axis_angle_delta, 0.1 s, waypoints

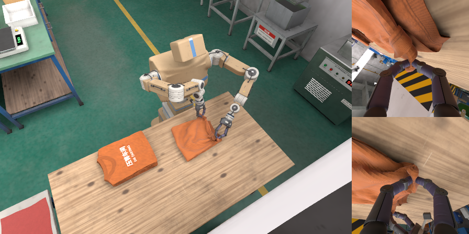R 311 16 860, 21 9 -97, -37 93 0, 3, tips 0 -1 145, 0 18 145. L 519 27 861, 37 -74 -56, 55 66 -52, 0, tips 0 10 145, 0 -6 146. Base. Camera 1004 -573 2178, -49 26 -83, 46 89 1

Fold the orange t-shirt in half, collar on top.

right position: -0.3 -3.4 4.4; rotation: 0.26 0.70 0.66 0.1; gripper: 0.1; thumb: 0.0 3.0 -2.3; index: 0.0 -4.5 -2.9
left position: 0.0 -3.5 4.7; rotation: 0.98 -0.13 -0.16 0.7; thumb: 0.0 -3.1 -2.0; index: 0.0 4.3 -3.6
base: 0.0 0.1 0.0
